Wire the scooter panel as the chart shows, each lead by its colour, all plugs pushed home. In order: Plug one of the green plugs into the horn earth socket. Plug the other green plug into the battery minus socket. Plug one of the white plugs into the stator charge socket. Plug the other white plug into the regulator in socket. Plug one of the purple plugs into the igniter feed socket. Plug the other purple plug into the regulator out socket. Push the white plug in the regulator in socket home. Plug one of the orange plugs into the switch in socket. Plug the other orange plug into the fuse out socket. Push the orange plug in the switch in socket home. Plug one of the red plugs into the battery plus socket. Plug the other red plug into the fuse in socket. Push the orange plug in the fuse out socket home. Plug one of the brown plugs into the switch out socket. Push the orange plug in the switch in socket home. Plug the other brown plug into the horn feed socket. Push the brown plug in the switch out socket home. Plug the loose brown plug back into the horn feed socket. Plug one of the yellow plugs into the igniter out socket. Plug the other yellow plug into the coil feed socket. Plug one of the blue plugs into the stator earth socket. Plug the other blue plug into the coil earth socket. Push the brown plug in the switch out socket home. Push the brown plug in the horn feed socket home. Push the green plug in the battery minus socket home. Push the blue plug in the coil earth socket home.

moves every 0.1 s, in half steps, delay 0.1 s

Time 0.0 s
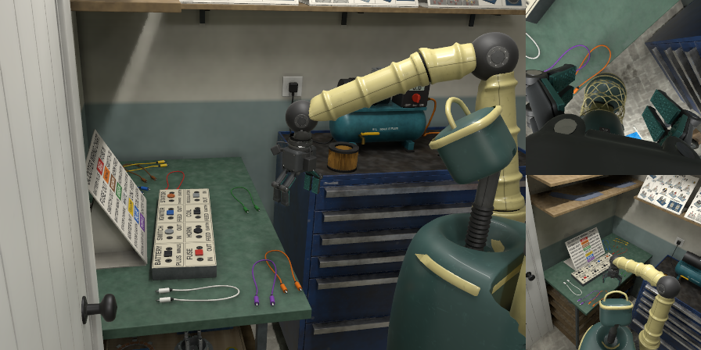C523 R525659592500600501571500570112e636557580

hold
R500496500
R500488500e500488500
R500478500e500476500
R499466499e500464500
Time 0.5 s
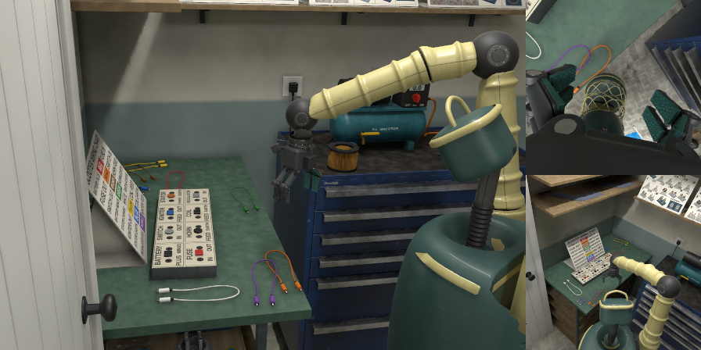C523 R525656592500600501571500570112e636554580

R499458499e500460500
R500448500e504456499
R501448499e504456499
R501454499e501458499
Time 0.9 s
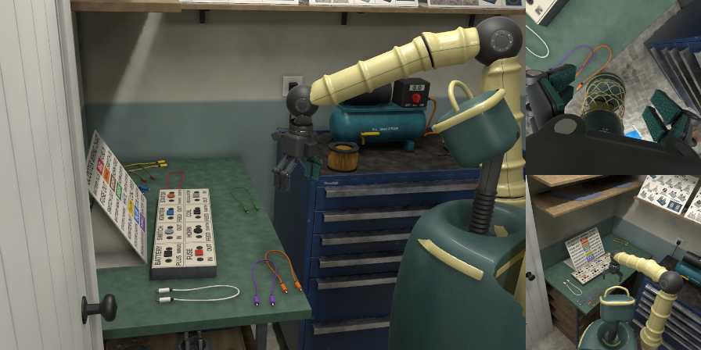C523 R525646592500600501571500570112e637545580

R500460500e500460500
R500462500e499460501
R500460500e499458501
R500458500e500458500
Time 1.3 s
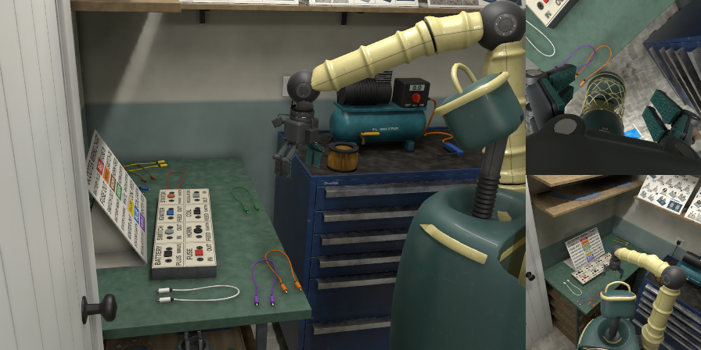C523 R525637592500600501571500570112e637536580

R500458500e500458500
R500456500e500458500
R500460500e499458499
R499458499e499458499
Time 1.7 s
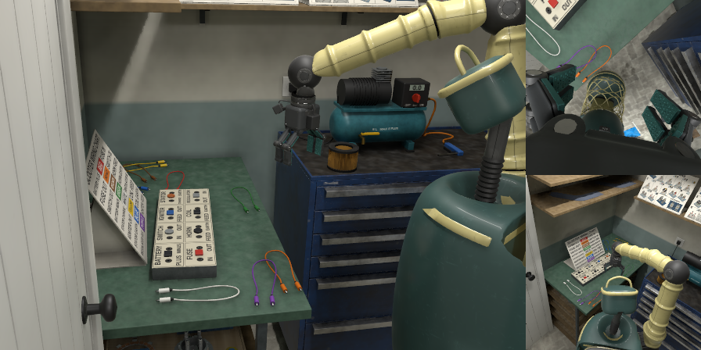C523 R525628592500600501571500570112e637527580

R499458499e500458500
R500458500e500458500
R500460500e500458500
R500460500e500458500
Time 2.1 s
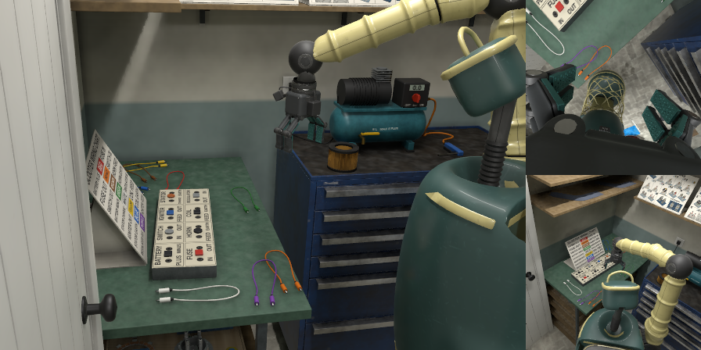C523 R525619592500600501571500570112e637518580

R500462500e499458501
R501466499e497458503
R501476499e496466501
R500488500
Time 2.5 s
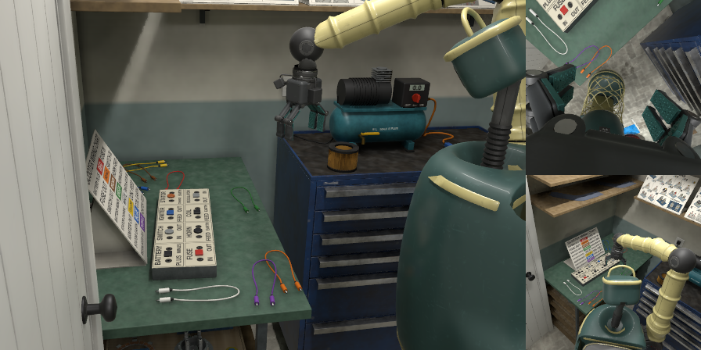C523 R525612592500600501571500570112e636509580

hold
hold
hold
hold
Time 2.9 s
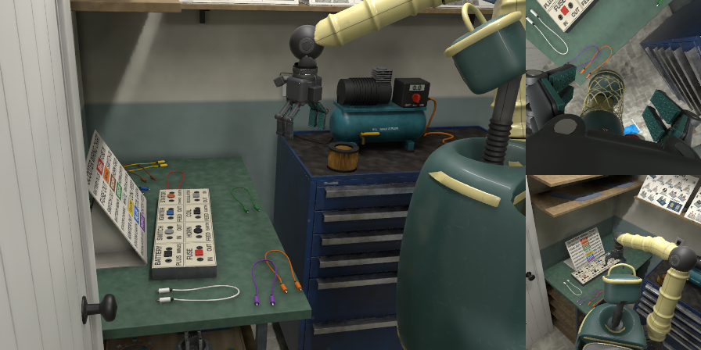C523 R525612592500600501571500570112e636509580

hold
B500500506
B500500520
R497500497 B500500537
B500500551
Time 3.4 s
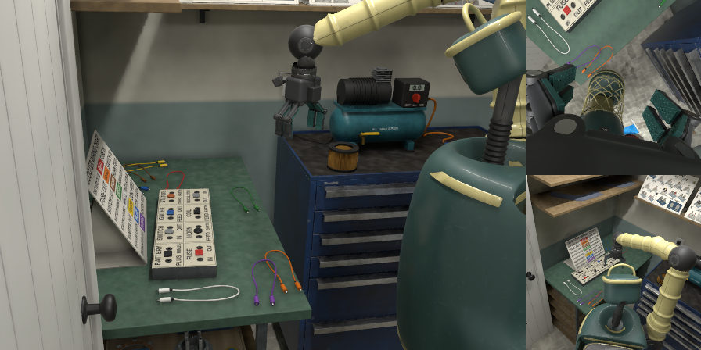C523 R522611588500600500569500573112e632509580

R496500496 B500500561
B500500566
B500500566
B500500560
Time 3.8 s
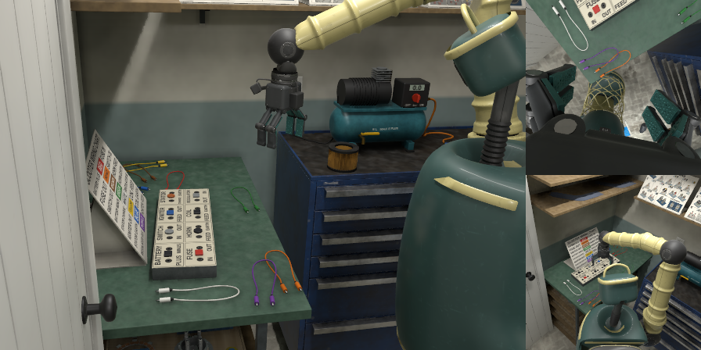C523 R508612566500600501554500584112e617509579

B500500548
B500500534
R503498503 B500500517
hold
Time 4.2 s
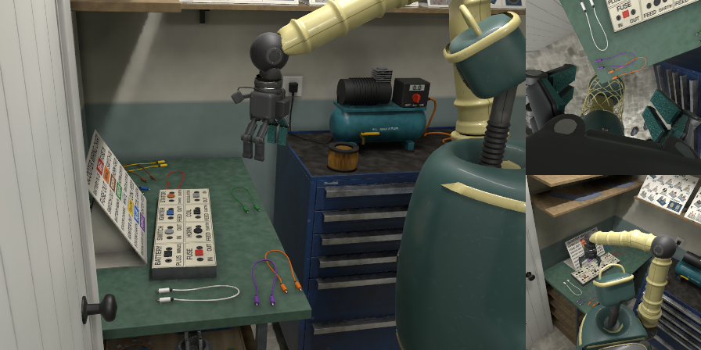C523 R501612550500600501543499590112e610509578

R503500503
R501500501
hold
hold
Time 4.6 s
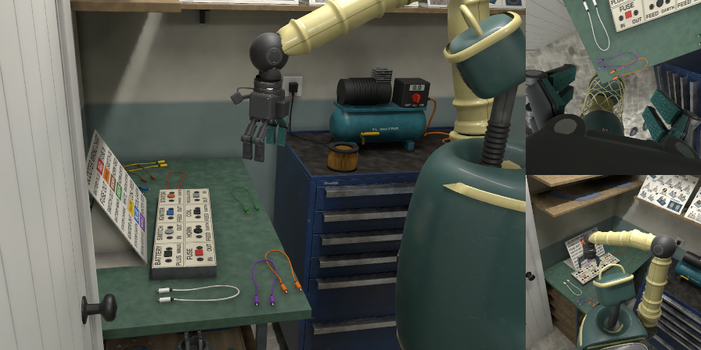C523 R502612550500600501543500590112e610509578

hold
R500506514500502500460e494504528
R497516531500504500460e489512559
R495528559500508500460e482522598
R495538582500512500460e479534626
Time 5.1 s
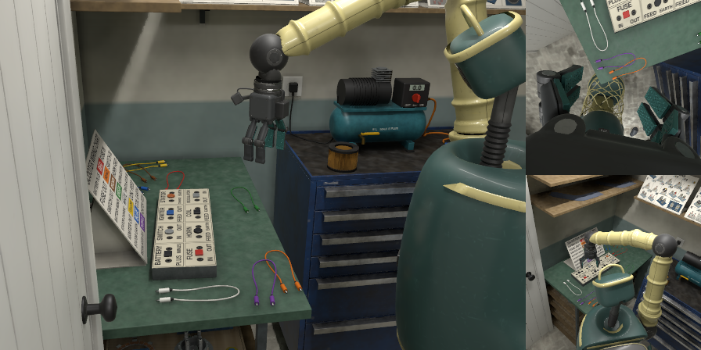C523 R501614555500600501545499589072e607512590

R495544593500514500460e482544632
R495548596500516500471e490538598
R493548598500516500500e496524561
R493546595500516500500e499516541
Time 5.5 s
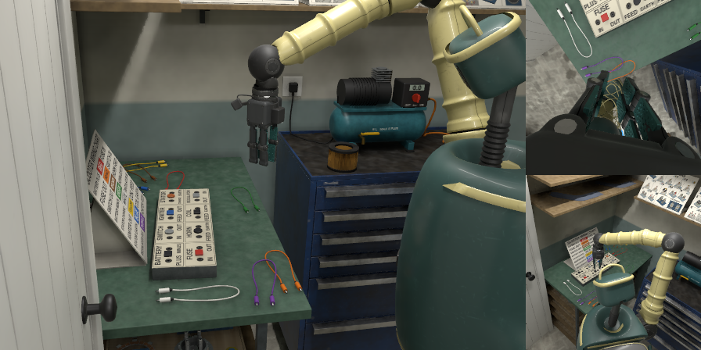C523 R500624576500600500554500584026e605520612

R495548596500516500500e497516537
R493548600501514501500e496518535
R495546599503514500500e494520534
R496546598503516500500e493522535
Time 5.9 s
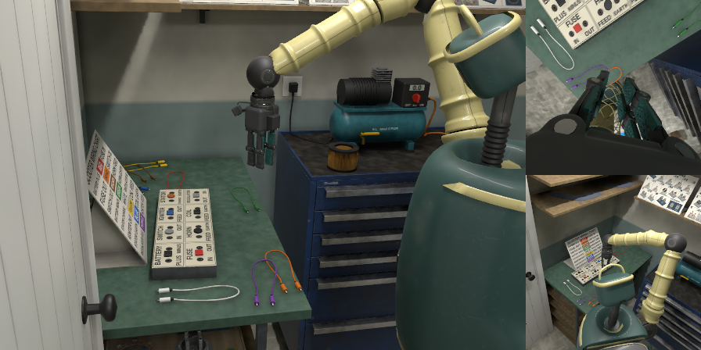C523 R499634597500600500563500577026e604524621

R493546598501516501500
R492548599501516501500
R495548599500516500500
R493546598501516499500e487528538
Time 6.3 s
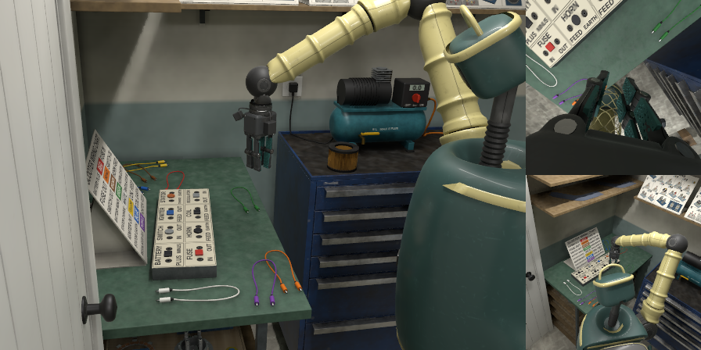C523 R497645618500600500572500569026e602529629

R493546598503516500500
R495548599501516501500
R495548599501514501500
R493548598501514501500e483534537
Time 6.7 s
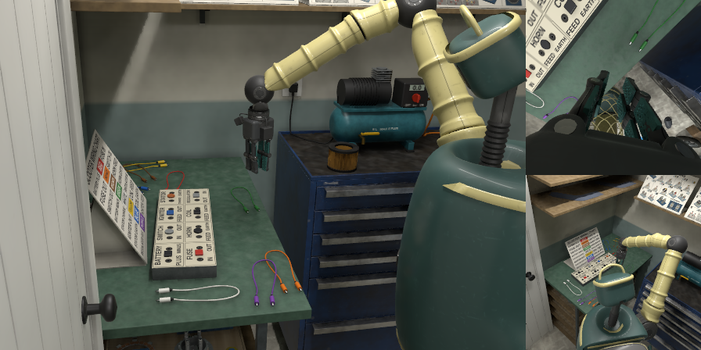C523 R496655640500600499580500560026e598537638

R493554595503516500500e473532527
R495562591503516500500e468532521
R495572576501516501500
R496580566501516501500
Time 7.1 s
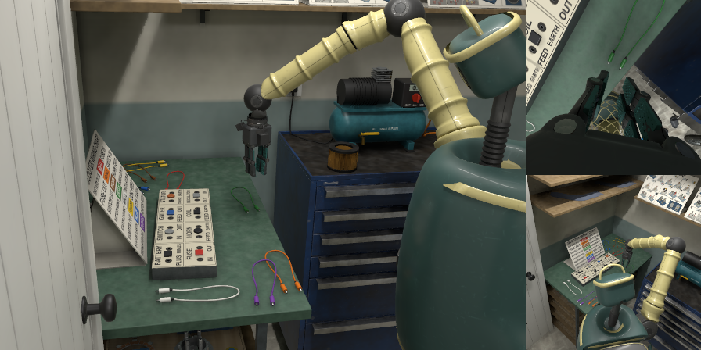C523 R495668660500600500586500551026e592545644

R497582548501514501500
R499576533501512501500
R499550516
R500524506e489514509
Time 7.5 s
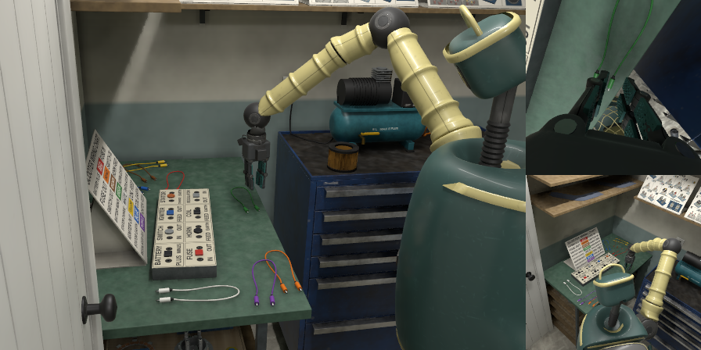C523 R495685670500600499591500542026e585552648

R500510503501502501500e497508506
R500508503
hold
R499502499
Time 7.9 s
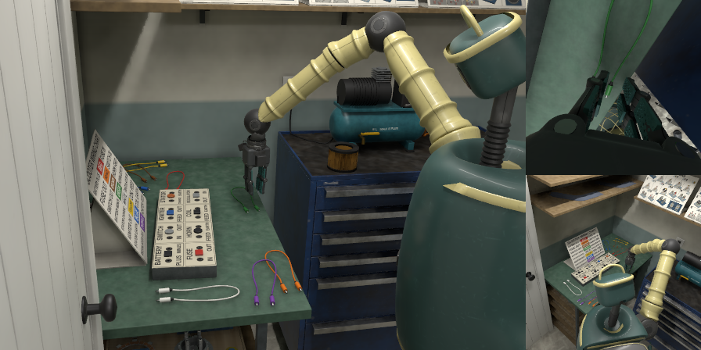C523 R495688671500600500591500541026e585554649

hold
hold
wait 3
R500498497
hold
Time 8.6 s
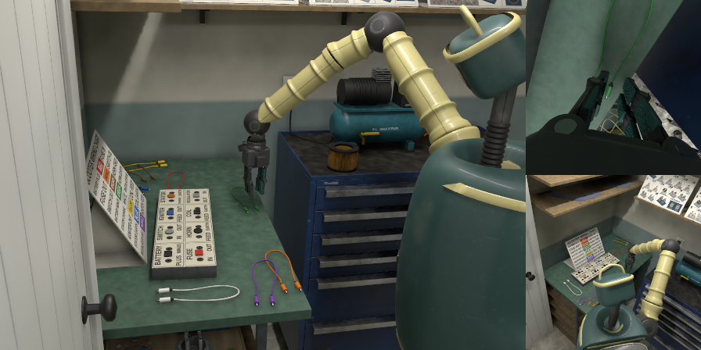C523 R495688670500600500591500541026e585553649

hold
hold
R500510497
R500522497500502500500
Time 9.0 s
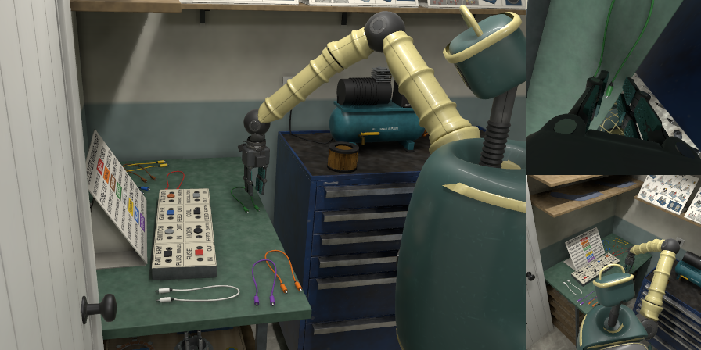C523 R495689670499600500591500541026e584554649

R500534497499504499500
R500542497500506500500
R501542499
R501534499
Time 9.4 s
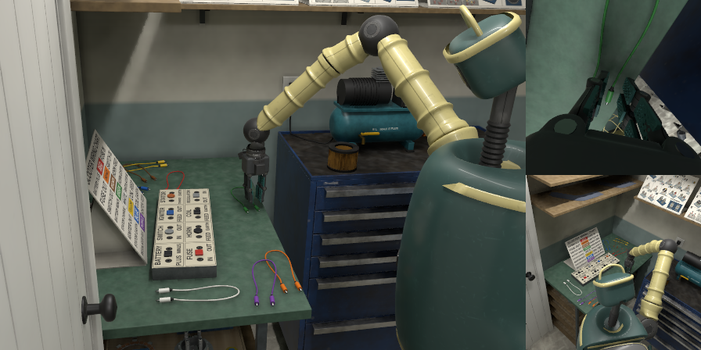C523 R495697670500600500592500538026e580557649

R500522497
R499512499e496510507
hold
R500500500
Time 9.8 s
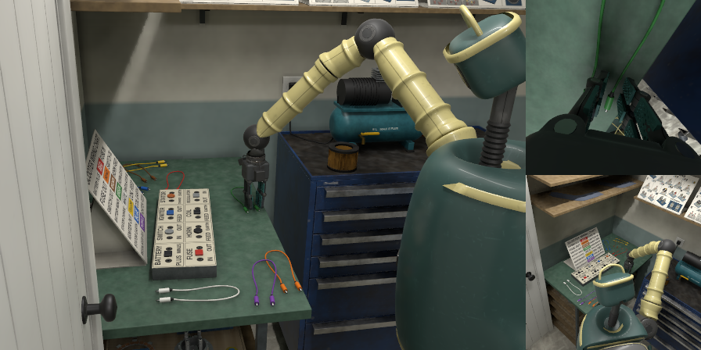C523 R495701670500600500592500538026e578559650

R501500499
R500500497500500500482
hold
hold
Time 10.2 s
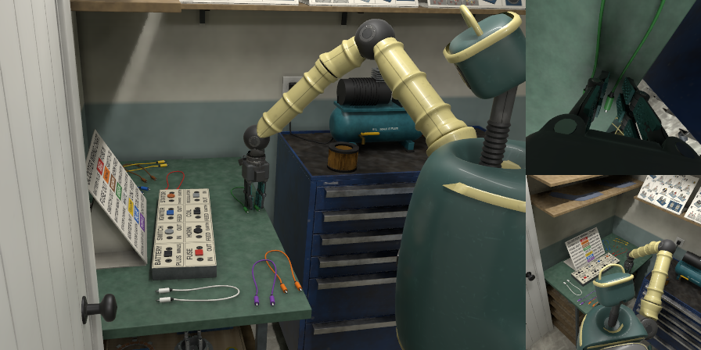C523 R495701670500600500592500538011e578559650

hold
hold
R500498500500500500496
R500490500500500500504
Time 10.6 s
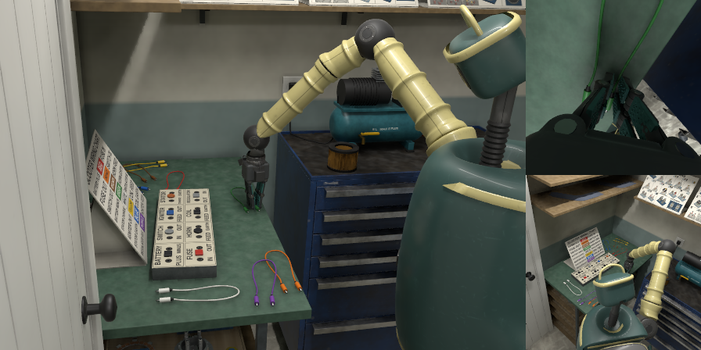C523 R495701670500600500592500538011e578559650

R500478500
R501458499
R500438497
R499436499
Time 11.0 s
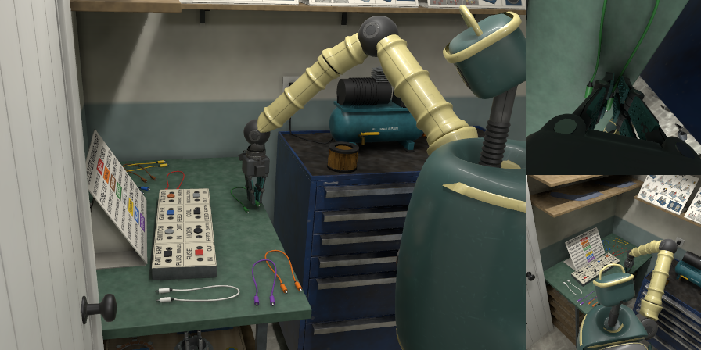C523 R495693670499600500592501538011e582555649

R500452500e521482496
R500474500e513492501
Re504498501
hold
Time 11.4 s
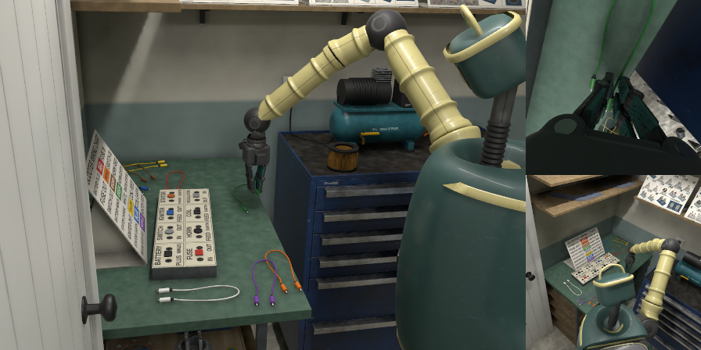C523 R495686670500600500592500538011e585552648

hold
hold
R500482500503500500500
R499464496507500501500
R489440483514500506500
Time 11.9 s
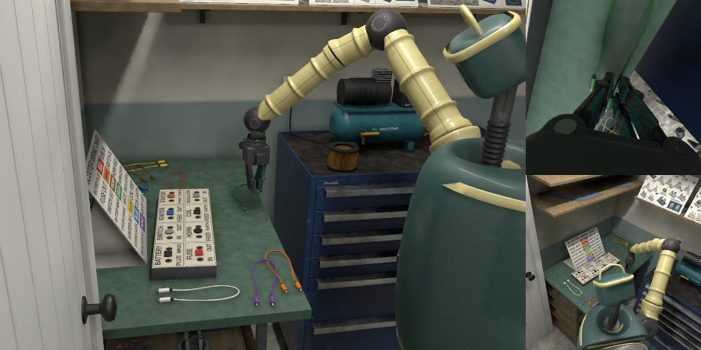C523 R495684670500600501592500538011e586549646

R477426466521500507500e497438426
R457436444527500510500
R442462425528500511500
R433484420528500511500e425460366
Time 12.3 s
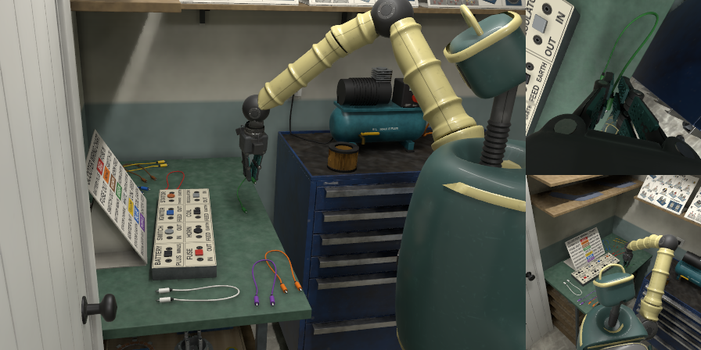C523 R488671661493598517592500538011e580536625

R433492420527500510500e432478384
R435496418527498513500e440490401
R435498415527498513500e445498408
R433498414528500511500e445506411
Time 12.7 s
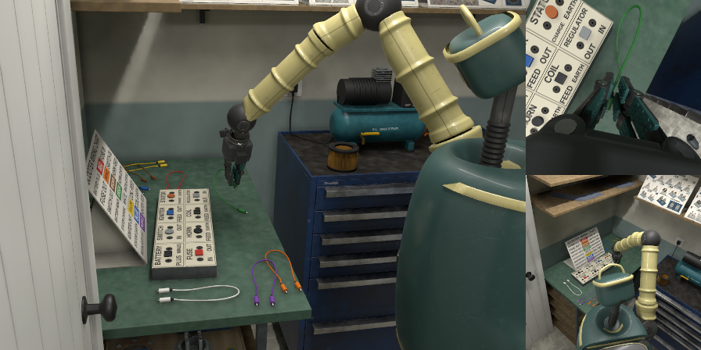C523 R474669644485592537592500539011e566533602

R429500413528500511500e443514415
R430510414530500513500e440522421
R436522420528500514500e438532430
R450542437525500511500e433540420
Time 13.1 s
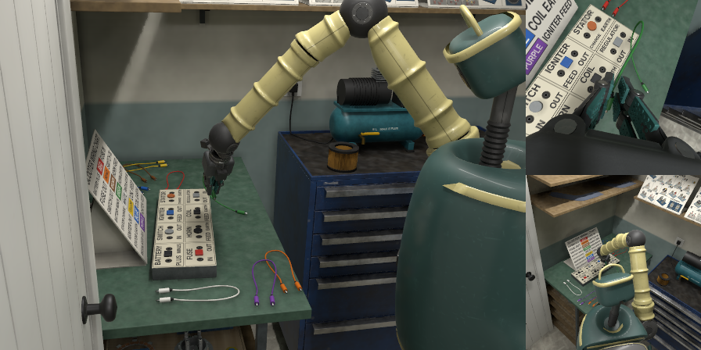C523 R459670625478580556592499538011e553539585

R466554455521500510500e438544427
R482544473513498507500e457536463
R493526490e482520501
R500512500500500500500e492510511
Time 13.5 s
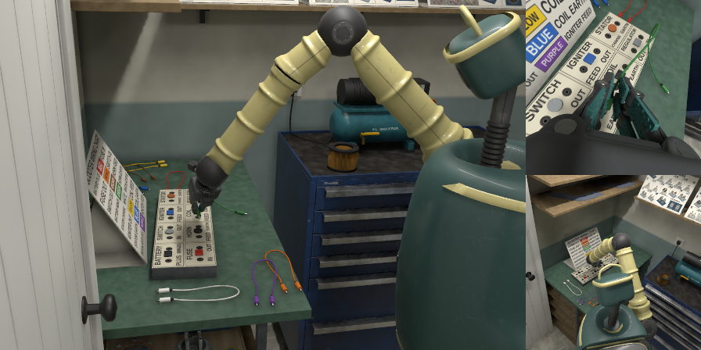C523 R452679616473571565592500539011e544546577

R500510497500500500500e493506504
R499506496e494504500
Re497502500
R501500501
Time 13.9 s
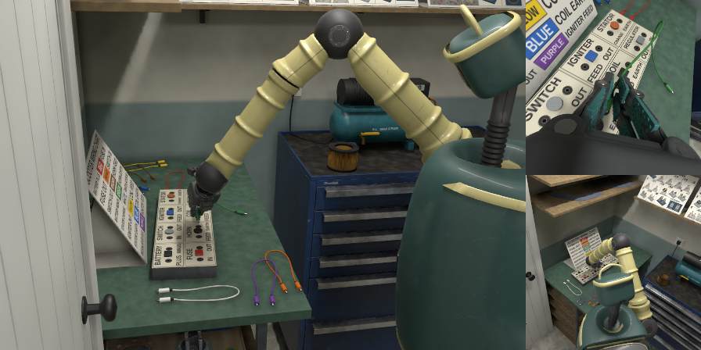C523 R452681616473571565592500539011e542547577

hold
R500500500
hold
hold
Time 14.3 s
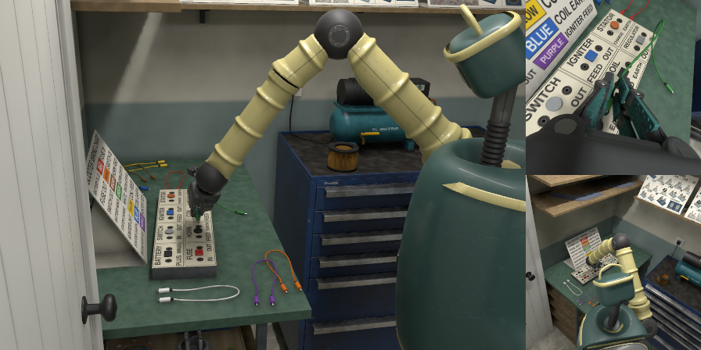C523 R452681616473571565592500539011e542547577

R499508501
R496516501
R497518500
R500514500
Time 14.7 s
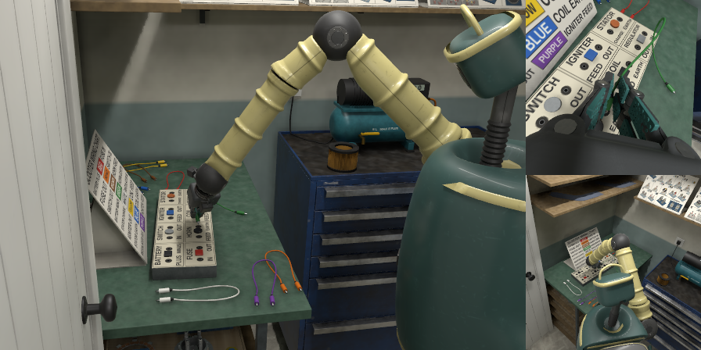C523 R451684617473571565592500538011e541548577

R503508497
R503506494
R506504489
R507500484
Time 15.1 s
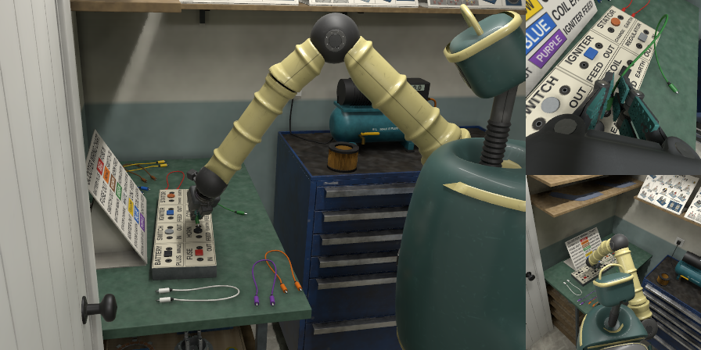C523 R451685617472570566592500539011e540549575

R507500479
R507500479e506498506
R507502479e506498517
R506504480e506498528
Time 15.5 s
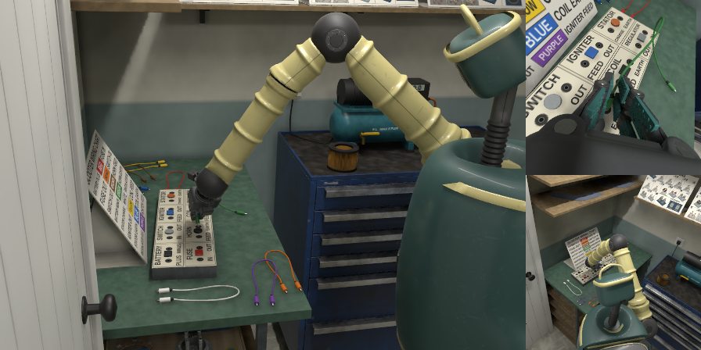C523 R452684614473570566592500538011e541548575

R504504484e503500531
R503504489497500500490e503502528
R503506494e500504520
R501510496e497506511
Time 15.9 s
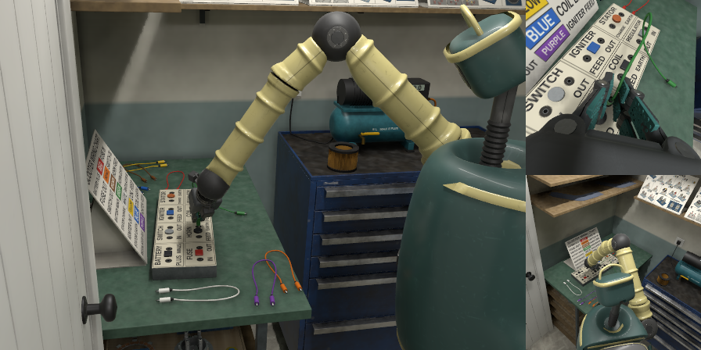C523 R453684612473570566592499539011e541548579

R501514496e494508509
R500518497
hold
hold
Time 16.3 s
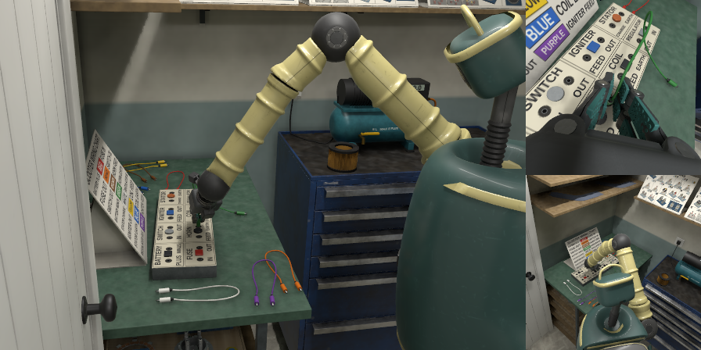C523 R453685612473570566592500538011e541549580

hold
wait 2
R499510501
R499510504
R497512506
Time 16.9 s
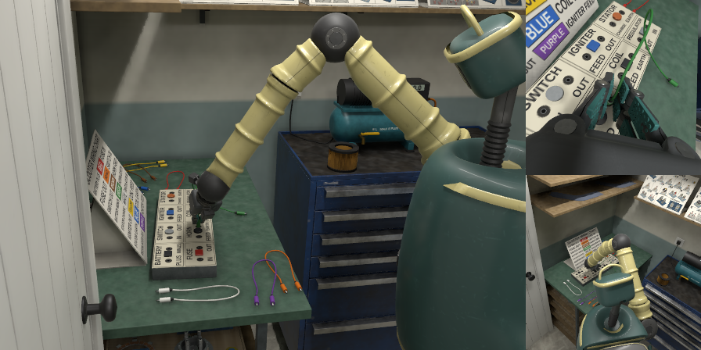C523 R453686612473571565592500539011e541549581

R496514507
hold
hold
hold
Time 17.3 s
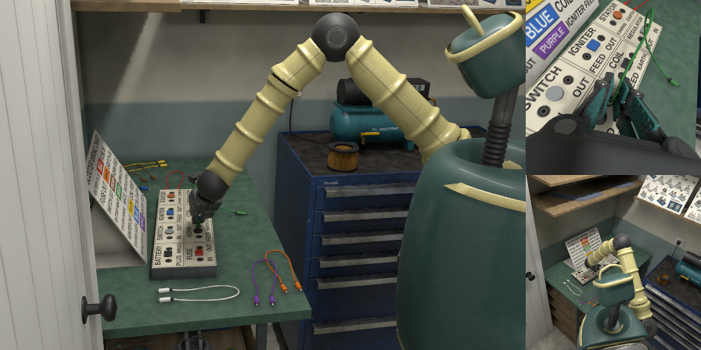C523 R453686613473571565592500539011e541549582

hold
hold
R499506501
R500502500501500501515
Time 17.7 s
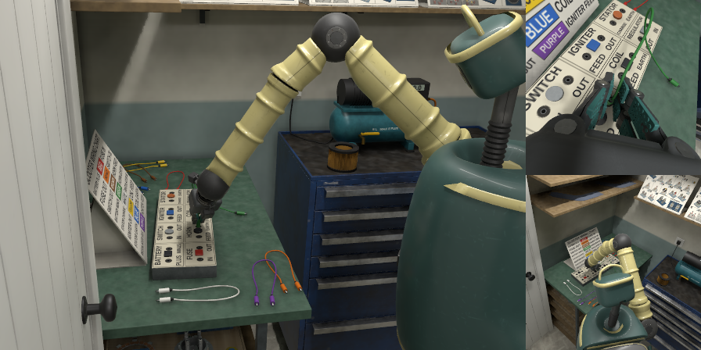C523 R453686613473571565592500539011e541549581

R500500500
hold
hold
R501496499
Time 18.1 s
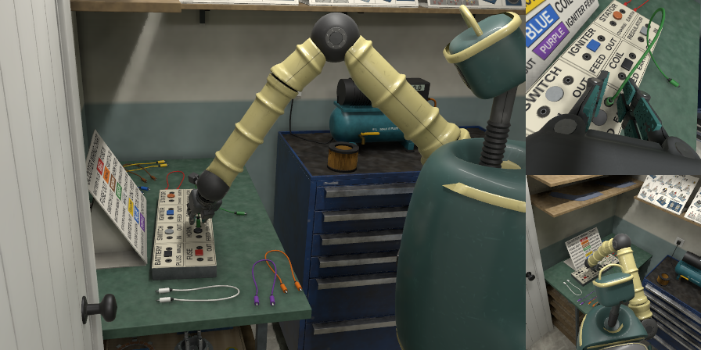C523 R453686613473571565592500539026e541549581

R506486489499500499500
R510472476493500496500
R514458463482500493500e540470548
R518448456472500489500e553468580
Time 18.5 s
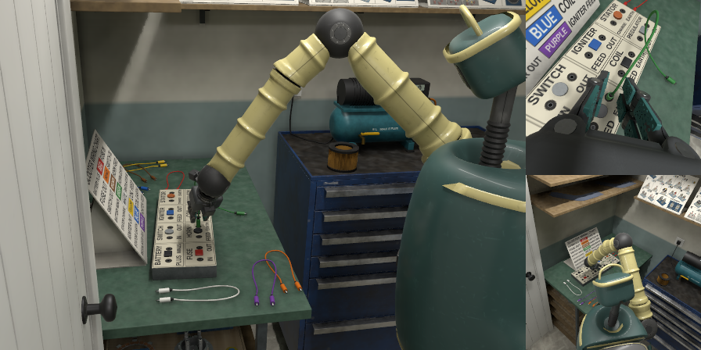C523 R455680608475575561592500539026e546545584

R520444455466500486500e558474595
R521442459466498486500e558484597
R525448486475488489500e561488597
R530460518482476490500e565492602
